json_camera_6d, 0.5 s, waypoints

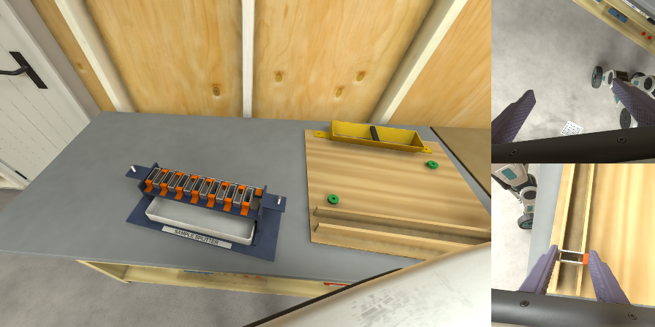R 620 139 426, -49 52 70, 16 -74 65, 51. L -462 282 158, 0 67 75, 83 -42 37, 128. Base. Head -17 48. Camera 540, 0 -66 -75
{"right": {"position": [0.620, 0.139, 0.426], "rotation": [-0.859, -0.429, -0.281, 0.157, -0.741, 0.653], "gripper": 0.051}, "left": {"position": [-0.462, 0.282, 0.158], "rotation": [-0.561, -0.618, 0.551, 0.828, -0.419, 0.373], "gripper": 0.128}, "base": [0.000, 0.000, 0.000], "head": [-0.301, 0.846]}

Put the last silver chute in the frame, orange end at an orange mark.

{"right": {"position": [0.442, 0.080, 0.421], "rotation": [-0.854, -0.447, -0.267, 0.181, -0.735, 0.653], "gripper": 0.041}, "left": {"position": [-0.462, 0.282, 0.158], "rotation": [-0.561, -0.618, 0.551, 0.828, -0.419, 0.372], "gripper": 0.128}, "base": [0.000, 0.000, 0.000], "head": [-0.299, 0.846]}
